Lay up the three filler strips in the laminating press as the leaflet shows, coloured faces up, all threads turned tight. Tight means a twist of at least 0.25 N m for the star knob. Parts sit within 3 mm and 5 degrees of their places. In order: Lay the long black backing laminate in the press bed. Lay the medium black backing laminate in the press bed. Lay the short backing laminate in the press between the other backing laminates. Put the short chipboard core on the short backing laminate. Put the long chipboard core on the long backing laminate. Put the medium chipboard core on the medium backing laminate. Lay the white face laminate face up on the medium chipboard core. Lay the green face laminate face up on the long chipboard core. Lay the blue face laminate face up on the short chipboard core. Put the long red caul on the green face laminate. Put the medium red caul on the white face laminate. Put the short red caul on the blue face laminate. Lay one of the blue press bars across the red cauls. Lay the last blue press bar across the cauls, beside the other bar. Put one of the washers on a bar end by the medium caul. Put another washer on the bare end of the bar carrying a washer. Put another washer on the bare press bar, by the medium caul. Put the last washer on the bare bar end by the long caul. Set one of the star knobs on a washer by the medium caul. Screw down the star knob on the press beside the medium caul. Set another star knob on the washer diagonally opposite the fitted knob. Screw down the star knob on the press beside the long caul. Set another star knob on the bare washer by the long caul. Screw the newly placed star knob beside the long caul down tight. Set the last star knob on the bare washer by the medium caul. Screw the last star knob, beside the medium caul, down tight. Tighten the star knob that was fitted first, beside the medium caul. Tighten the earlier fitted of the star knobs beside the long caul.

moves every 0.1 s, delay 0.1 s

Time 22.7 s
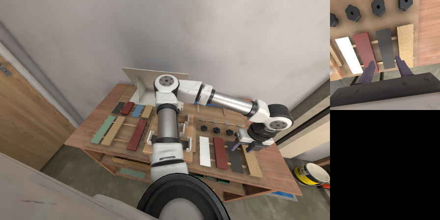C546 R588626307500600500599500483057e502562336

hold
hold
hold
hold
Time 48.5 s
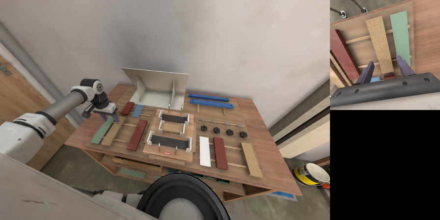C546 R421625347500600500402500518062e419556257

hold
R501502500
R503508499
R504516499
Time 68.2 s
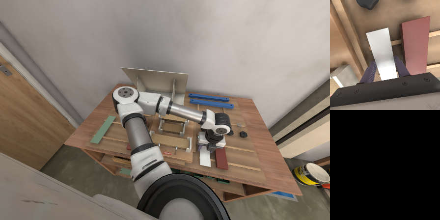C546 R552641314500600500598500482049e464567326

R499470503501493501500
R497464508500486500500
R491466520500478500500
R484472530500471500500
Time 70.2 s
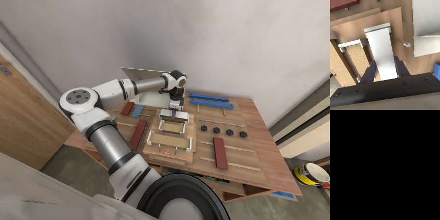C546 R512624361500600500518500598049e442555306

R500504500500500500500
R500508500
R501511500
R501512500
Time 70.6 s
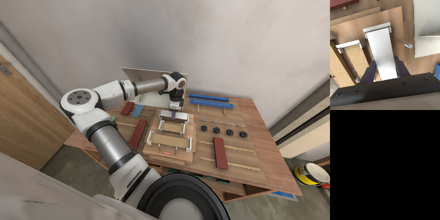C546 R512627361500600500518500598049e442557307

R500510500
R500507500
hold
R500501500
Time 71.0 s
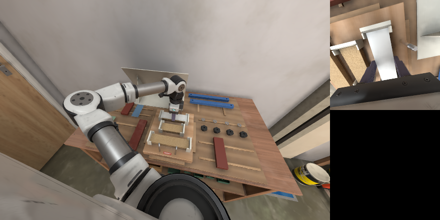C546 R512630361500600500518500598049e441558307

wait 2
R500500500500499499513
hold
R500500499499500500500
hold
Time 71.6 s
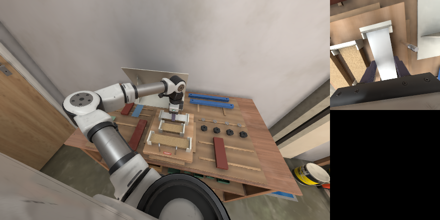C546 R512630361500600500517500598049e441559307

R500500500
hold
hold
hold
R500489500
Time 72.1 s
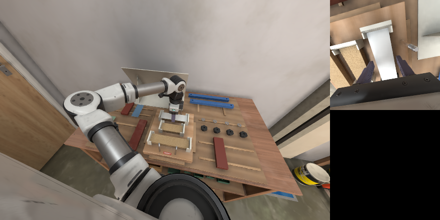C546 R512630361500600500518500598062e441559307

R496478500501498500500
R478476498501490500500e488490483
R458480496500481500500
R445488496500477500500
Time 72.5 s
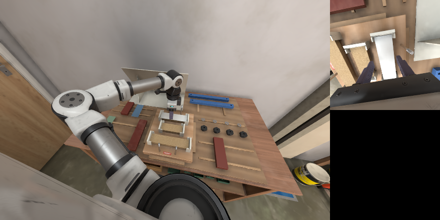C546 R502621360500600500503500600062e436554300

R440495495500475500500
R438499494500474500500
R437501495500474500500
R438502495500474500500
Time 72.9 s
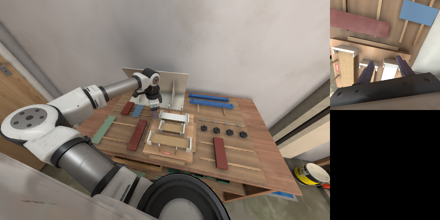C546 R476620357500600501465499594062e426553282

R438503495499474500500
R438504495499475501500
R438505495500475501500
R438505494500474500500
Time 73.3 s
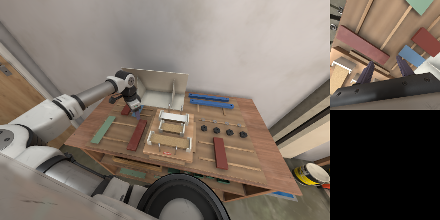C546 R448621354500600500432500573062e422554269

R438505494500474500500
R438506495500475501500
R440507495500475501500
R445507495500477500500
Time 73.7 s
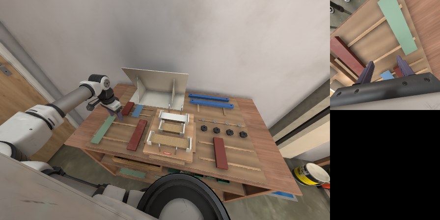C546 R421624351500600500409500541062e419556262

R453507496500480500500
R465506497500486501500
R478505498500491501500
R490502500
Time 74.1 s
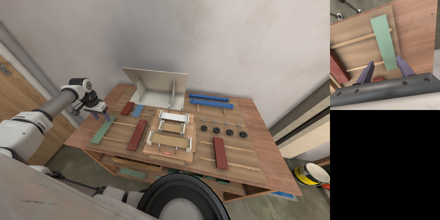C546 R406627349500600500402500520062e419558261

hold
R500500500
hold
R500502500
R500508500500499500500
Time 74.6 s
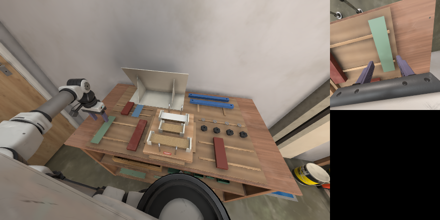C546 R405627349500600500402500519062e419558261

R500516500
R501522500
R501524499
R500522500
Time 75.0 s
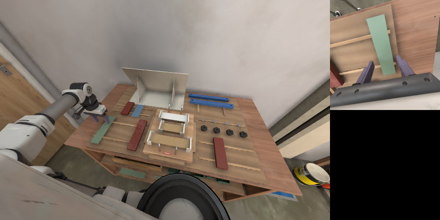C546 R405634349500600500402500518062e418562262

R500519500
R500514500
R500509500
R500505500
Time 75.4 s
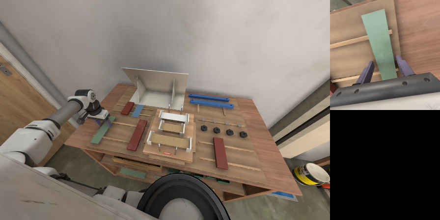C546 R405642349500600500402500518062e418566262

hold
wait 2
R500500500500500500484
hold
hold
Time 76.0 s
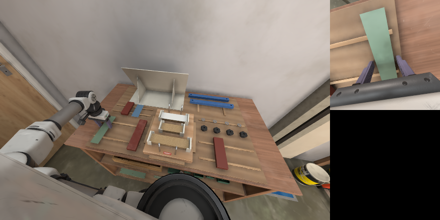C546 R405643349500600500402500518062e418566262

hold
hold
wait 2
R500490500
R502480499500501500500
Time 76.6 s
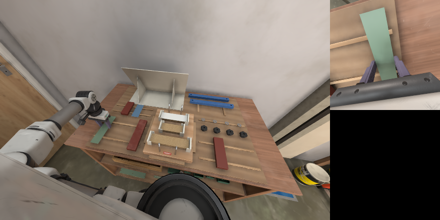C546 R405642349500600500402500518050e418565262

R512472496500506500500
R525468493500513500500
R543473488500520500500
R556480484500525500500
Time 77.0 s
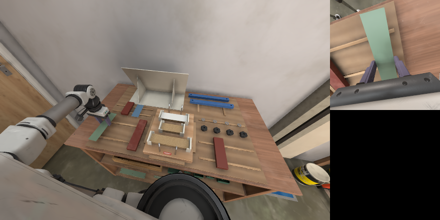C546 R413630347500600501405499531050e418557257

R561486481500527500500
R563488481499527500500
R563490481499527499500
R563492481499527499500
